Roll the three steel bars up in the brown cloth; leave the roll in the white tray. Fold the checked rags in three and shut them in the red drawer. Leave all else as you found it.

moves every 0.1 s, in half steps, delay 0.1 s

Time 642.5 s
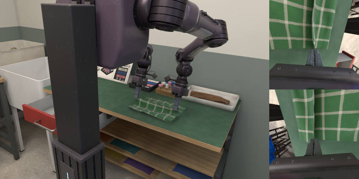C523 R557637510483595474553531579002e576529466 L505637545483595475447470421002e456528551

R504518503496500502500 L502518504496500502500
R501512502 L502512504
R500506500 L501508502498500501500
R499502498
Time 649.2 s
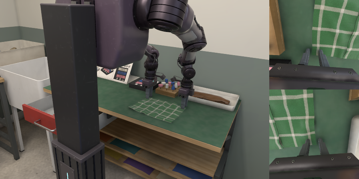C523 R575646537500600500556500583024e560536476 L525646570500600500445500417027e470534542

R499502494502500499496 L498500496502500499494
R497502495 L498502496
R497502495 L496502496
R496502493
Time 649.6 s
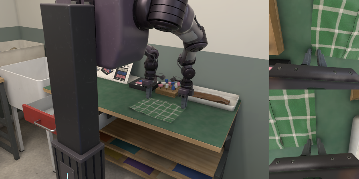C523 R575646537500600500556500583017e561535475 L525646570500600500444500417017e470534543

R496502491500500500497 L495502494
R496502491500500500492
hold
R496502493500500500507
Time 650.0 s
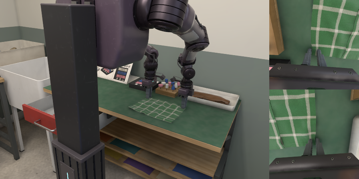C523 R575646537500600500556500583010e562535475 L525646570500600501444501417017e469533543

hold
hold
hold
hold
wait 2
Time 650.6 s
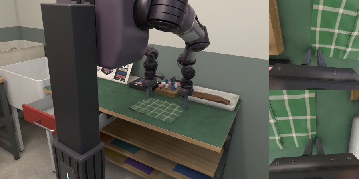C523 R575646537501600500556500583015e562535475 L525646570500600501444501417017e469533543

hold
R495502489500500500496 L494502492498500501496
R494502487
L494502492500500500496
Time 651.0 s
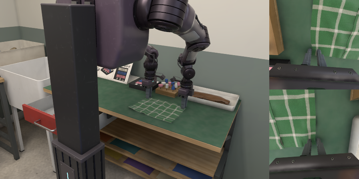C523 R575646537501600501556499583016e563535474 L525646570500600500444500417016e468533544

hold
R495502489504500498500 L492502493504500498500e497496504
R498502492510500493500e528490484 L494500492508500494500
R498500492513498491500e533488477 L495500494513500491500
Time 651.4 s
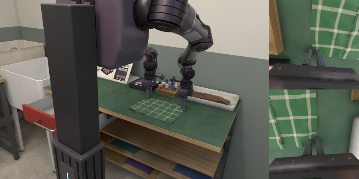C523 R575646536503600504556495583012e568533472 L525645569503600504444505417013e465532546

R498500492516500488500 L496500496519500488500
R499500494520500486500 L496500496521500488500
R497500495519500488500 L496500497516500488500
L496502497508500494500
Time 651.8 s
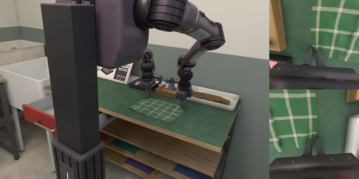C523 R575645536511598516554481582012e574531466 L525645569511598516445519418012e459530549

hold
hold
R499498498500500500500 L499498498
hold
hold
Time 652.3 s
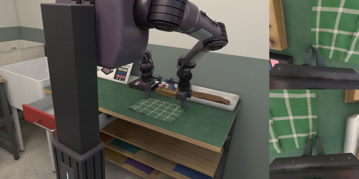C523 R575645536512597519554478581012e576531464 L525645569512598518446522419013e457530550

hold
hold
R498500496504500498500 L499500498504500496500
R496502497508500494500 L499502498510500493500
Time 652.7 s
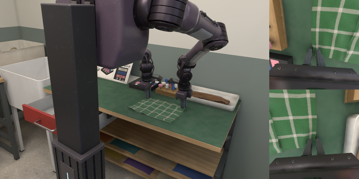C523 R575645536513597519554477581012e576531464 L525645569512598518446522419013e457530550

R496500497515500490500 L496502497515500490500
R496500497521500488500 L496502497520500486500
R498500496523500484500 L498500496525500483500
R496500497527500482500 L498500496527500482500
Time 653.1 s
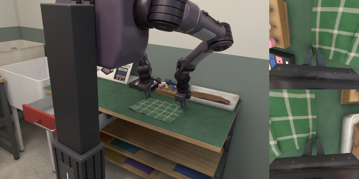C523 R575644536521593531552463577012e580531460 L525644569521593531448537423012e453530552

R496500497527500482500 L498502496526500480500
R496500496527500482500 L498502496526500480500
R496500496527500482500 L498502496526500480500
R496502497527498482500 L498502496524500481500e490522494
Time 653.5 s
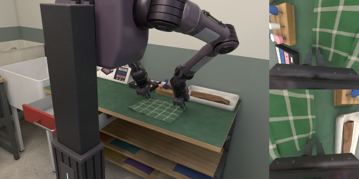C523 R574643535533581548545442567011e583532455 L524643568533581549455559433012e449531552

R496502496524498486500e496520491 L498502496523500484500e489526492
R496502497519500488500e496526488 L496502497518500487500e496524491
R496502497512500492500 L498504496512500492500
hold
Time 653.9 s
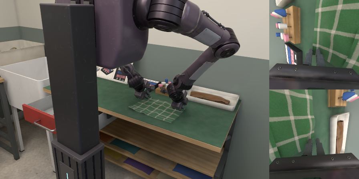C523 R574643535541569560538427557011e583535453 L524643568541569560462573443012e446535551

hold
hold
R499502498496500502503 L499504498496500502503
R499500498494500505506 L500502500493500504506
R498498501490498507500 L501498502490500507500
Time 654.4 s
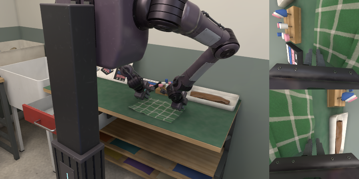C523 R574643535541568561538427557012e583536453 L524643568541568561463573443012e446536551

R498496501487498509505 L501494502487502509509
R500496500484500512500 L500496500481502512500
R500496500478500515500 L501496502478500515500
R501496502475500517500 L501498502477500516500
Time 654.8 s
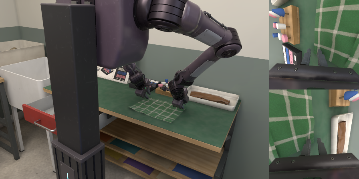C523 R574642536536576554542435563020e584535451 L525642569536576553458565437021e444535552

R501500502475500517503 L499502503475500517500
R500504500473500518500 L499504503473500518500
R500504500471500519500 L500504500473500518504
R499504498473500518500 L501502497473500518500
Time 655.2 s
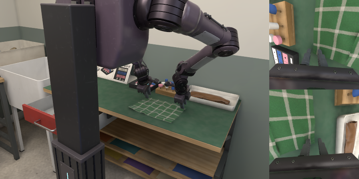C523 R575643536523591535550458575023e582534455 L525643569524590535450543425021e447535551

R499504498473500518500 L499502498474500520505
R499502498473500518500 L500502500474500520500
R499500498473500518503 L500502500473500518500
R499500498475500517500 L499500498475500517500
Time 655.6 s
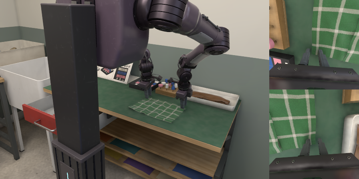C523 R575644536512598518554478581023e577535462 L525644570512598518446522419026e453535550

R499500498480500514500 L499500498480500514500
R498500496487500509500 L499498498487500509500
R497498495491500504500 L496498497492500506500
R497496495495500503500 L496498497496500504500
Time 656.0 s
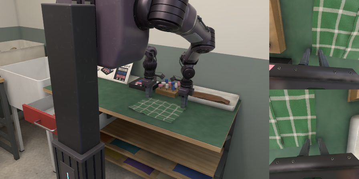C523 R575644537501600502556497583026e567536471 L525644570502600502444503417026e464536545

hold
R498498496 L498498496
hold
hold
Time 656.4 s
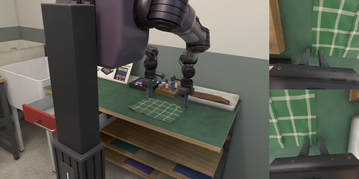C523 R575644537500600500556500583026e563536473 L525644570500600500444500417026e467536543

hold
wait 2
R498496492
hold
hold
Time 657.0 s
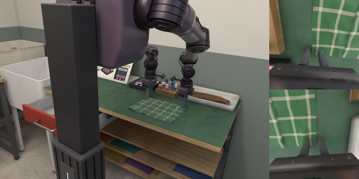C523 R575644536500600500556500583026e564536473 L525644570500600500444500417026e467536543

hold
R499498494500500500493 L497498499500500500494
L500500500
R501500493
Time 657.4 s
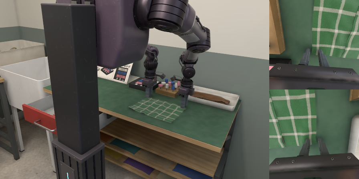C523 R575644536500600500556500583026e564536473 L525644570500600500444500417026e467536543

R499502494 L498500496
R497502495 L496502497
R496502496 L496504497
R497502495 L496504497
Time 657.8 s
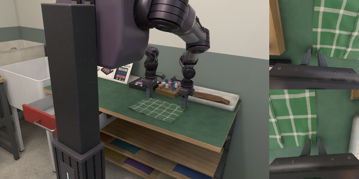C523 R575645536500600500556500583019e563537473 L526646570500600500444500417020e468537542

R499502494 L497502495
hold
R499500494500500500495 L496502496500500500495
R498500492 L495502494
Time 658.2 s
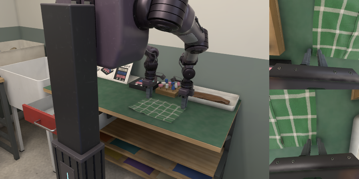C523 R575646536500600500556500583019e562537474 L526646570500600500444500417020e469537542

R497500490 L494502492
R496500491
hold
hold
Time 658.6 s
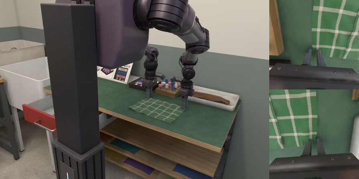C523 R575646536500600500556500583015e563537473 L525646570500600500444500417015e468537542

R498502492506500495500 L496502497506500495500
R498500492513500489496 L496500497513500491496
R498498492517500489500 L496500496519500488500
R499498494519500488500 L495500494520500486500
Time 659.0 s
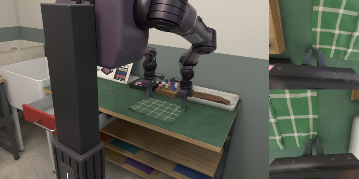C523 R575645535505600506555492583010e569536469 L525645570504600506444508417015e463536545

R499498494520500486500 L495500494518500487500
R497498495520500486497 L496500497518500487497e472498511
R496498493520500486500e523498471 L496500496522500485500
R497498495522500487504e522498471 L496500496523500484503
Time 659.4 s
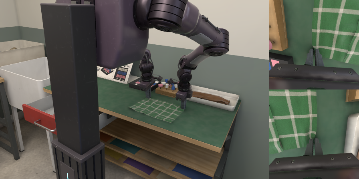C523 R574645535514597521554475581005e578536460 L525645569514597521446525420006e453536549

R497498495524500486500 L496500496523500484500
R497498495523500484503 L496500496523500484497
R496498496523500484500 L495500494522500485500
R495498494523500484500 L494502492522500485497
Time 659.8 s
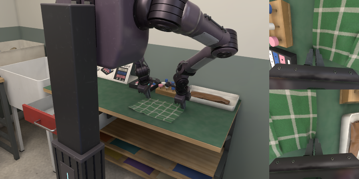C523 R574644535525589538550455574008e583536453 L525644569526589537451545426007e446536551

R494500492523500484500 L494502492525500483500
R496500493525500483500 L495502494527500482500
R497500495527500482500e497504504 L496500496527500482506e512504496
R497500495525500483500 L496500496523500484500
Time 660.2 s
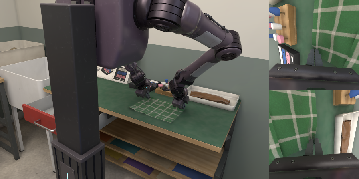C523 R574644534536577553543436564005e584537449 L524644568536576553458565436005e443537551

R498500496515500490500 L496502496513500491500
L496502496505500497500
R498502496
hold
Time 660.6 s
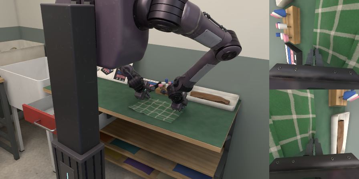C523 R574643533540569560539428557005e583537450 L524643568541569560462573443005e445537551

hold
R499502498491498504500 L496504497492500506500
R499502498483498511504 L496504497484500512504
R500502500478500515500 L497504499478500515500
R501502502477500516500 L498504501477500516500
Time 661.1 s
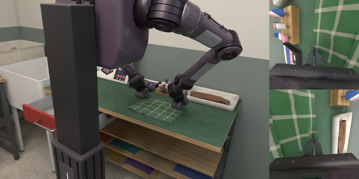C523 R574644534536575555542434563005e584537449 L524644568537575555459566437005e443537551

R501502502477500516500 L498504501475500517500
R500502500477500516500 L498504501475500517500
R500502500476500514500 L497504499475500517500
R500502500478500513500 L497504499477500516500
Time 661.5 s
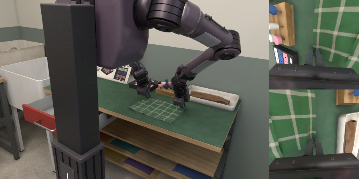C523 R574644534528586542548450572007e584536450 L525644569529586542453551428007e443537551

R499502498480500514500 L497504499480500514500e530498494
R499502498483500511500 L496504497486500512500
L496502497492500506500
R499500498498500501500 L496502497
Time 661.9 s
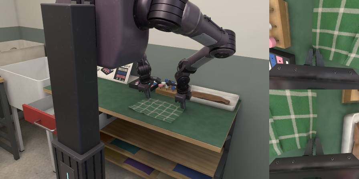C523 R574645534519594528552466578007e581536455 L525644569520594529448535422007e448536550

hold
R499500498500500500500
hold
R499500498498500501500 L496502497498500501500
R499502498490500507500 L497502499490500507500
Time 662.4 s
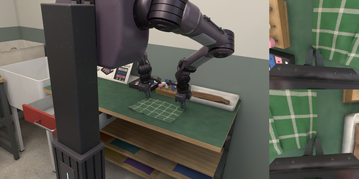C523 R574645534518594527553467578008e581536455 L525644569519594528448533421007e448536550

R499502498481500512500 L497504499482502513500
R499502498478500515500 L497504499478502515500
R499504498478500515500 L497504499477500516500
R499504498481500512500 L497504499480500514500
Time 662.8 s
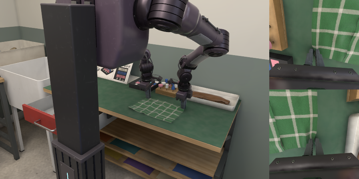C523 R574645534511598516555481581008e577536461 L525645569512598516446520419008e454536549

R499502498485500510495 L497504499486500512495
R498500496492500506500 L496502496492500506500
R497500495
hold
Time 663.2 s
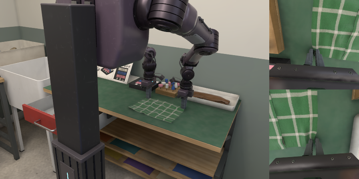C523 R574646534503600505556494583008e570537467 L525645569504600505445506417008e461537546

hold
L496502496
hold
hold
R496496497 L496498496
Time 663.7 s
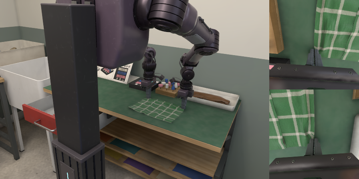C523 R574646534503600505556494583002e571537467 L525645569504600505445506417002e461537546

R496490497 L495494494
R496482497501500497500 L496484496502500499500
R497476495504500496500 L496476496505500497500
R496470491507500496500 L493470490507500496500
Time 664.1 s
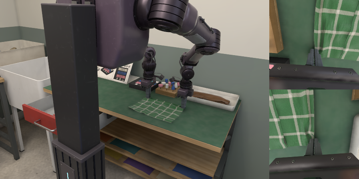C523 R574643534504600505556493583002e574535465 L524643568504600506445507417002e458535548

R494466487507500496500e527478482 L492464488506500495500
R492464484506500495500e526478480 L491462487508500494500
R490462485508500494500 L488464484508500494500
R486466480510500493500 L486466480510500493500e470482515
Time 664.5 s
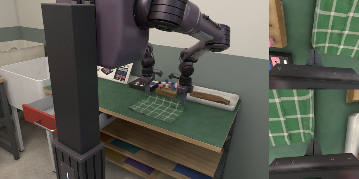C523 R572636532508599511555487582002e581531459 L522636565508599511445514418002e450532552

R484468477510500493500 L484468477510500493500
R480474469512500492500 L480474472510500493500
R479480466512500492500 L479478470512500492500
R476482465512500492500 L477482467513500491500
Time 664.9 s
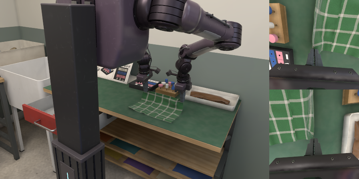C523 R569630526513597519554476581002e587528450 L519630560513597519446523419002e441529554

R476484465512500492500 L477484467513500491500
R476488465512500492500 L477488467512500492500
R477494467513500491500 L477494467512500492500
R479500466513500491500 L478500469513500491500
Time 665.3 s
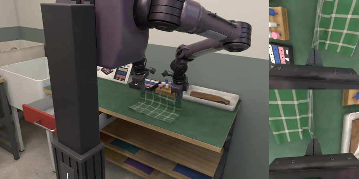C523 R564627519519594528552466578002e590529443 L514627553520594528448535422002e434529555

R477506467513500491500e507504479 L478506469513500491500
R478508469513498491500e505502482 L479510470513500491500e490506498
R478510469513500491500e505506482 L479510470513500491500
R478512469512500492500 L479510470513500491500
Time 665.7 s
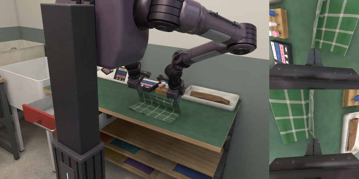C523 R560628513525590537550456575002e592529439 L510628548525590537450544425002e431530555

R479512470512500492500 L479512470512500492500
R480514474512500492500 L482516473510500493500
R483518475511500495500 L484518477510500493500
R485520478509500496500 L486520480508500494500
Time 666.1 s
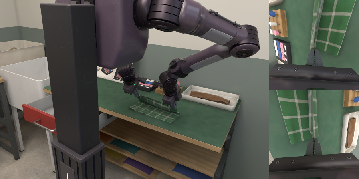C523 R555631506530584545547446570002e592531436 L506631541530584545454554430002e429532554

R486520480508500494500 L487520482509500496500
R486522480508500494500 L487522482509500496500
R488522479507500496500 L487522482506500495500
R488520481507500496500 L489520483506500495500
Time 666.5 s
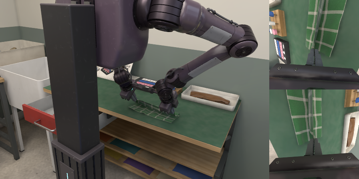C523 R552636502534580550545440566002e590531440 L503636537533580550456560433002e434532554

R489516483506500495500 L490516485507500496500
R492510488 L492512488
R494506492504500498500 L492506493502500499500
L496502496
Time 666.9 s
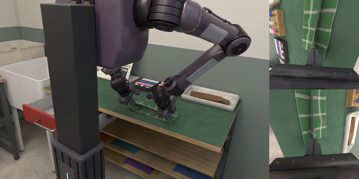C523 R550639499536577553543436564002e588532446 L501640535535577553458564436002e441533553

R499500498
L499500498
hold
hold
hold
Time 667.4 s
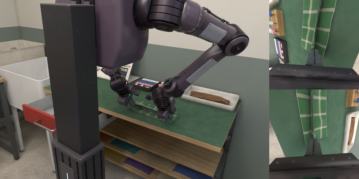C523 R550640498536576554543435563002e587532448 L500640534535577553458564436002e441533553

R498500501
L500500500
R500500500
hold
hold
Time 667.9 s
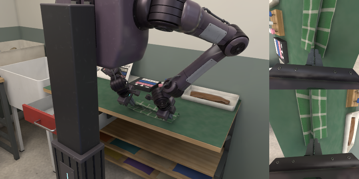C523 R550640499536576554543435563002e587532448 L501640534535577553458564436002e441533553

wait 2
R497498499500500500524 L499498498502500499524
hold
R498498496 L498498496
hold
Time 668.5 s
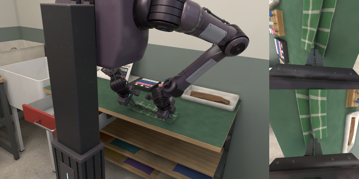C523 R550640499536576554543435563017e587532448 L501640534536576554458565436017e442533553

R497498495 L496498496
R494498492 L494498492
R491498487498500501500 L491496487498500501500
R490498485496500502500 L488498484496500502500
